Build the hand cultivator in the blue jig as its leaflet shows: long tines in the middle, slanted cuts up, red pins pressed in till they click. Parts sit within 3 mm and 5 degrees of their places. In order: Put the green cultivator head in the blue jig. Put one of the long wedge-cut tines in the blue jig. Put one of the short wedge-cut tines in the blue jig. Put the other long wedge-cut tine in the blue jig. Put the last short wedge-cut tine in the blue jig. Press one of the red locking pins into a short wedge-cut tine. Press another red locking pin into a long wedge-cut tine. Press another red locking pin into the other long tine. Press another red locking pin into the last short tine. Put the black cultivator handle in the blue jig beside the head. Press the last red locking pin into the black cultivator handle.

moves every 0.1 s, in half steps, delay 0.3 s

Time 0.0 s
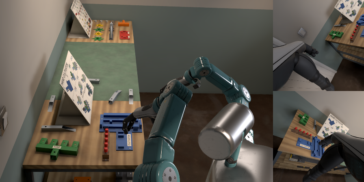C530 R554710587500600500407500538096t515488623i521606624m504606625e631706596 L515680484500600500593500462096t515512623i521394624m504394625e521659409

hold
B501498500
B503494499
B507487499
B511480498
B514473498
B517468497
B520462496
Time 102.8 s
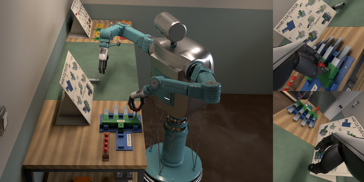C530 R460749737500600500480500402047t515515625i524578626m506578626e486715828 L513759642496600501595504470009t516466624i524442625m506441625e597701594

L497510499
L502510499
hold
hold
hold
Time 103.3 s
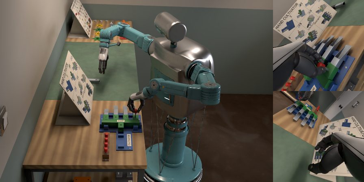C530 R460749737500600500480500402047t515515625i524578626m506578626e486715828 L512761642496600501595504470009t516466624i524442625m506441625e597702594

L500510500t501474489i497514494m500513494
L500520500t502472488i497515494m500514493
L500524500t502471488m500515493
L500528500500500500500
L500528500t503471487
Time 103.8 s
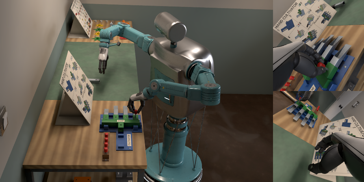C530 R460749737500600500480500402047t515515625i524578626m506578626e486715828 L512763642496600501595504470008t515465624i523442625m506441625e596703594

L502530499
L499530498
L500524500
L500516500
hold
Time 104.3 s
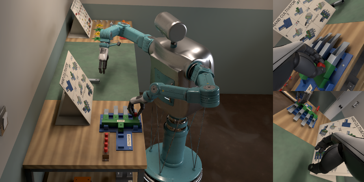C530 R460749737500600500480500402047t515515625i524578626m506578626e486715828 L512768642496600501595504470008t515465624i524443625m508441625e596706594

hold
L501508497
L499502498
L500498500
L500496500
Lt503474489i497513495m498515493
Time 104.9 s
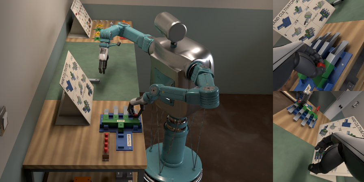C530 R460749737500600500480500402047t515515625i524578626m506578626e486715828 L512769642496600501595504470008t515466624i524443625m508441625e596706594

Lt503479492i498510496m498512494
Lt503476491i498511496m498513494
Lt504473489i498513495m498515493
Lt503478492i498510496m499512495
L499500498t501493498i499503499m500504499
L500502500t500501500i499499500m500499500
Lt500501500i499498500m500498500
L500498500t500502500i499498500m500498500
L500482500t500502500i500498500m500498500
L497462497t500505500i500494500m500494500e507478502
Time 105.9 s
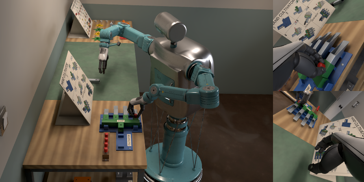C530 R460749737500600500480500402047t515515625i524578626m506578626e486715828 L512769642496600501595504470012t515468625i524441625m507440626e596706594

L482450479500496500500t500510499i500489499m500490499e503470503
L464452457499490498500t500510500i500488500m500490499e493476504
L444474434501484497500t500507500i500492500e476484504
L431494422501482497500
L427506415499480498500
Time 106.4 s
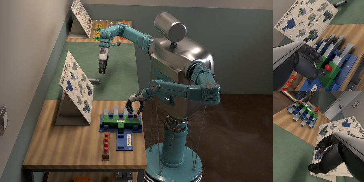C530 R460749737500600500480500402047t515515625i524578626m506578626e486715828 L509760638496600501596504474031t515476624i524431625m507430625e596701594

L424506412499480498500
L424508412499480498500
L424508414497480499500e439508512
L430510418497480499500e440504516
L437512426497482499500
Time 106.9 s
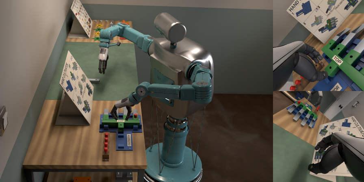C530 R460749737500600500480500402047t515515625i524578626m506578626e486715828 L489760616499600501600501491037t515479624i524427625m507427625e584702596

L454520446498486501500
L472524467498492501500
L489516485
hold
hold
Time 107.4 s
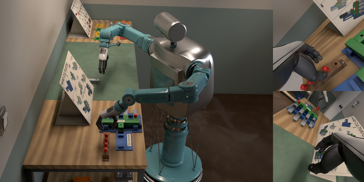C530 R460749737500600500480500402047t515515625i524578626m506578626e486715828 L475763600500600501600500504037t515479624i524427625m507427625e571705600

L500516500t500496500i500502500m500502500
L500528500t500494500i500505500m500505500
L500534500
L500530500t500495500i500505500m500505500
L500520500t500496500i500505500m500505500
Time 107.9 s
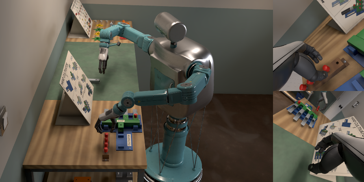C530 R460749737500600500480500402047t515515625i524578626m506578626e486715828 L475767599500600500600500504032t515477624i524429625m507429625e570707600

Lt500496500i500505500m500505500
Lt500496500i500505500m500505500
Lt500496500i500505500m500505500
Lt500496500i500505500m500505500
Lt500496500i500505500m500505500
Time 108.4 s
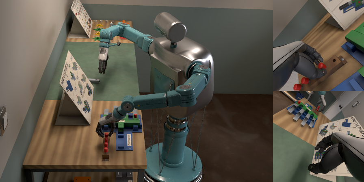C530 R460749737500600500480500402047t515515625i524578626m506578626e486715828 L475771599500600500600500504018t515470624i524437625m507437625e570709600

Lt500501500i500501500m500505500
Lt500495498i500502499m499501499
L500500500t501487496i499505498m499504498
L500494500t501483495i499506498m499504497
L500486500t501486496
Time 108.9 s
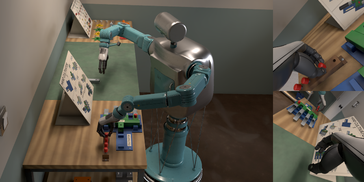C530 R460749737500600500480500402047t515515625i524578626m506578626e486715828 L475771599500600500600500504013t515469625i524441626m507442626e570709600

L500476500i498508497m500506497
L500462500t501487496e501478502
L501434504e503466503
L507414515t502486495e509456503
L526430546i499509497
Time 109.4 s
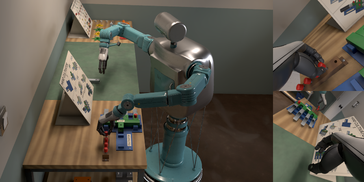C530 R460749737500600500480500402047t515515625i524578626m506578626e486715828 L475766599500600500600500504009t515466624i524441625m506442625e570707600

L545460578t502485495m500507497
L553484596t502484495
L557496601t502482494i498510497m499508497e533474497
L556500604m499508496e528470501
L556500604502500499500i497511496
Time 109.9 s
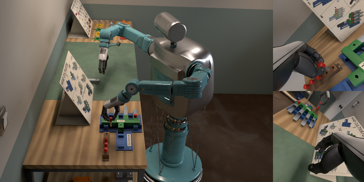C530 R460749737500600500480500402047t515515625i524578626m506578626e486715828 L483752614499600499600501505009t515466624i524441625m507442625e578697599

L553508596
L547514583
L529526554
L513534525
L503526508
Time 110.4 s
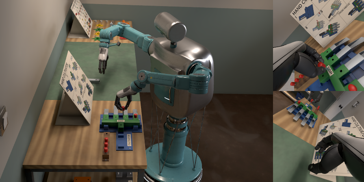C530 R460749737500600500480500402047t515515625i524578626m506578626e486715828 L497753639499600500600501505009t515465624i524441625m506442625e582692599

hold
hold
hold
L501504497502500506500
L503508495503500509500
L503510495
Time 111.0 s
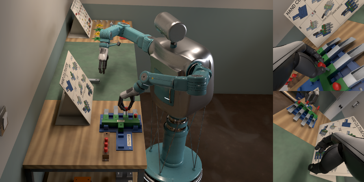C530 R460749737500600500480500402047t515515625i524578626m506578626e486715828 L499758642500600500600500505009t515465624i524441625m506442625e580694599

L499508496e502500499
L495508497
L495508497
L499510498
L502510499499500503500
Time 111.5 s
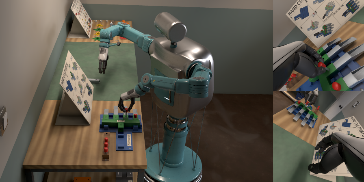C530 R460749737500600500480500402047t515515625i524578626m506578626e486715828 L499760641496600502600504505009t515465624i524441625m506442625e582696598

L503506501
hold
hold
L500510500t502474489i497515494m500511495
L500520500t503472488i497516493m500512494
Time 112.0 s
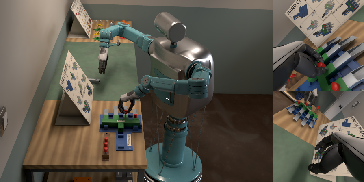C530 R460749737500600500480500402047t515515625i524578626m506578626e486715828 L499762641495600501600505505009t515465624i524441625m506442625e582697598

L500524500i497517493
L500528500m499513494
L500528500
L502532499
L502536499
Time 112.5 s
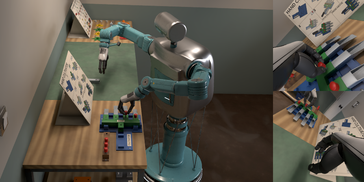C530 R460749737500600500480500402047t515515625i524578626m506578626e486715828 L499765641494600501600506505008t515465624i524441625m507442625e581699597

L500528500
L500518500
hold
hold
L499508498
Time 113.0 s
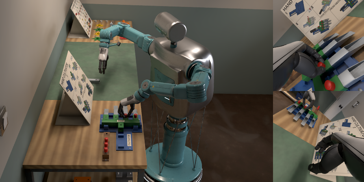C530 R460749737500600500480500402047t515515625i524578626m506578626e486715828 L499769641494600501600506504008t515465624i524442625m506442625e580702597

L499502498
L499498498e499492503
L499496498e501488502
hold
hold
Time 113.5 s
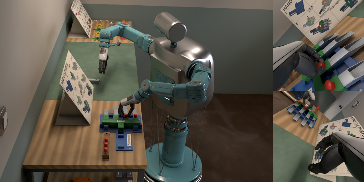C530 R460749737500600500480500402047t515515625i524578626m506578626e486715828 L499769641495600501600505504008t515465624i524441625m506442625e580701597

hold
L500500500t502485495i498509497m500506497
Lt500501500i500501500m500501500
Li500499500m500499500
L500498500t500501500i500498500m500498500
L500482500t500501500i500498500m500497500
L499462496t500502500i500497500m500497500
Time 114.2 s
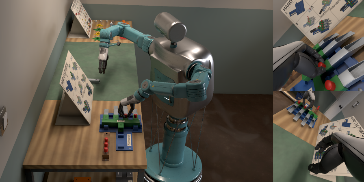C530 R460749737500600500480500402047t515515625i524578626m506578626e486715828 L499769641495600501600505505011t515467624i524440626m506442625e580700597

L490450476t500508500i500492500m500491500
L477454451499500498500t500511500i500489500m500488500
R500500500 L466474423501500496500
L457494405
L454506395499500498500e489508499
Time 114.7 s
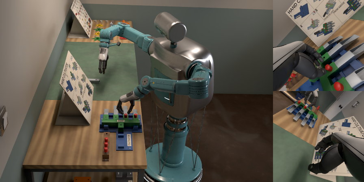C530 R460749737500600500480500402047t515515625i524578626m506578626e486715828 L496760636495600501600505505026t515474624i524432626m506433625e583696598

L454506395499500498500
L452506396499500496500
L453508398
L457510403497500499500
L462512412497500499500
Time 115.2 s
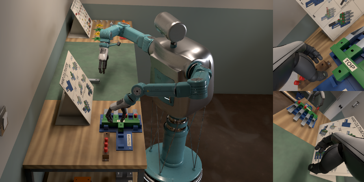C530 R460749737500600500480500402047t515515625i524578626m506578626e486715828 L484760610499600502600501505037t515479624i524427626m506427625e580699598

L472518436
L483522461
L492514484
L498504494
hold
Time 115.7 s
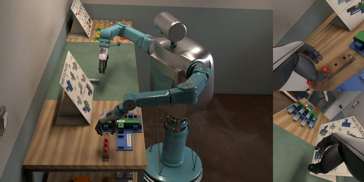C530 R460749737500600500480500402047t515515625i524578626m506578626e486715828 L476764591500600501600500504037t515479624i524427626m506427625e570707600

hold
L500514500t500497500i500504500m500503500
L500528500t500494500i500506500m500505500e496504501
L500534500i500506500
L500528500t500495500i500507500m500505500
L500520500t500496500i500507500m500505500
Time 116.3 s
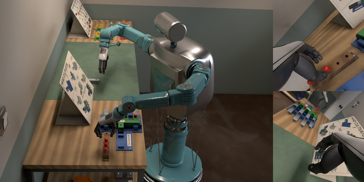C530 R460749737500600500480500402047t515515625i524578626m506578626e486715828 L475766590500600501600500504034t515478624i524429626m506429625e570708600

L500508500t500496500i500507500m500505500
Lt500496500i499507500m500505500
Lt500496500i499507500m500505500
Lt500496500i500507499m500505500
Lt501500500i500502499m500505500
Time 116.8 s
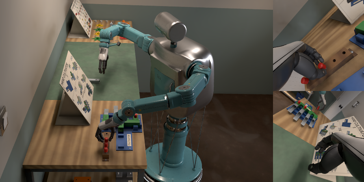C530 R460749737500600500480500402047t515515625i524578626m506578626e486714828 L475771590500600501600500504018t515471624i524440626m506436625e569710600

Lm500505500
Lt501498499i499502499m500500499
L500494500t500489497i499506498m500502498
L500486500t500483495i498509497m500504497
L500474500m500506498
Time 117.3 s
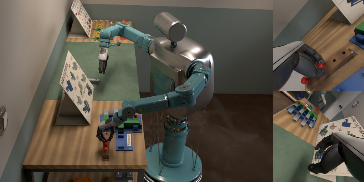C530 R460749737500600500480500402047t515515625i524578626m506578626e486714828 L475771590500600500600500504012t515471625i524443626m506443626e569710600

L501460502t502485496
L502432506m500507497
L503410520t503485496
L511430558i498509497e518448502
L517464595t502484495
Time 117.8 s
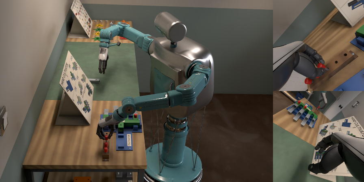C530 R460749737500600500480500402047t515515625i524578626m506578626e486714828 L475764590500600500600500505009t514468624i524445625m506442625e570706600

L522488615t502483494m499508496
L521496619t502481494i498510496m499509496
L521500619t503480493i498511496
L521502619e487466517
L521506613e479470520
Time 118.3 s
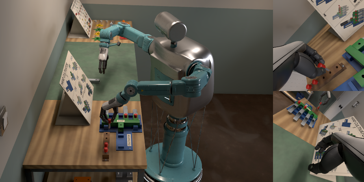C530 R460749737500600500480500402047t515515625i524578626m506578626e486714828 L479752611499600500600501505009t514467624i524445626m506442625e575695600

L519512601e477478518
L512526566
L506536530
L501526510
Lt503487496i497507497m500507497
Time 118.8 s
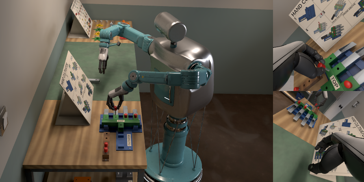C530 R460749737500600500480500402047t515515625i524578626m506578626e486714828 L485754639499600500600501504008t514467624i525445626m506442625e571688605

L500500500
Li497508497
hold
L499502498499500503500
L499504498498500507500
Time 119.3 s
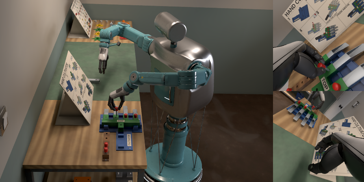C530 R460749737500600500480500402047t515515625i524578626m506578626e486714828 L485758642500600500600500504009t515467624i525445626m506442625e570690604

L499508498
L497508499
L495508497
L497510497
L499510498
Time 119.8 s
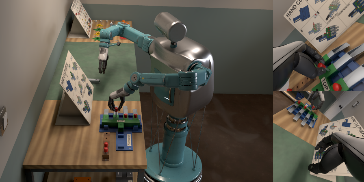C530 R460749737500600500480500402047t515515625i524578626m506578626e486714828 L485759641497600500600503504009t515467624i525445626m506442625e570691604

L500510500
L501506502
hold
hold
hold
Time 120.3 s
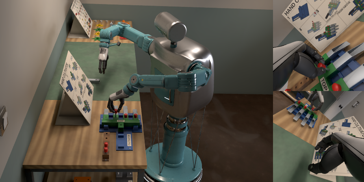C530 R460749737500600500480500402047t515515625i524578626m506578626e486714828 L484761641497600500600503504009t515467624i525445626m506442625e569693604

L500510500t503481493i497511495m499510495
L500520500t503479493i496512495
L500526500e494508500
L502528499t504478492i496512495m499511495
L499528498t505475490i497514494m500512494
